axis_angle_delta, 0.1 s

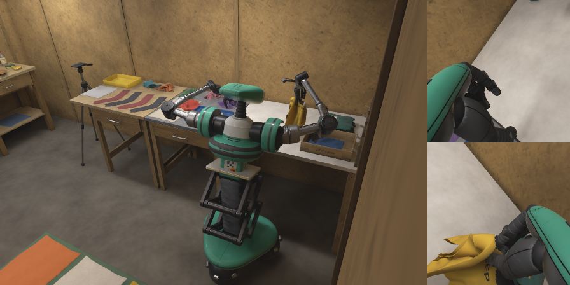R 517 -219 285, 3 -2 -100, 96 27 2, 0, tips 15 37 124, 20 51 126, 4 52 125, -13 48 122, -28 49 109. L 448 228 200, 14 -10 -99, -81 57 -17, 33, tips 15 -13 125, 15 -80 126, 6 -43 74, -10 -40 66, -22 -39 60. Base. Camera -1395 -652 1164, 74 42 -53, 46 -89 -5

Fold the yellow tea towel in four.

right position: -0.3 -1.9 0.7; rotation: -0.16 -0.01 0.99 7.1; gripper: 0.0; thumb: 0.4 3.3 -1.6; index: -0.1 -1.8 -0.8; middle: 0.1 -0.9 -0.5; ring: 0.0 0.0 0.0; little: 0.0 0.1 0.0
left position: 0.0 0.0 0.0; gripper: 3.3; thumb: 0.0 0.0 0.0; middle: 0.0 0.0 0.0; ring: 0.0 0.0 0.0; little: 0.1 0.0 0.0
base: 0.0 0.0 0.0
